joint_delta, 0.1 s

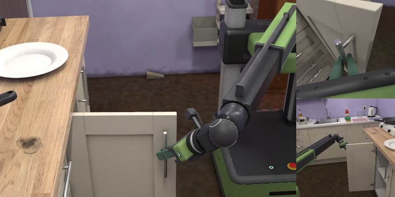R joints 29 344 -49 -100 99, 669 -567 749, -52 -56 -64, -73 68 0, 12. Torso joints 413. Camera 1700 -638 1571, -85 3 -52, 4 100 -2

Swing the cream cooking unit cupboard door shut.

R501494500507495489
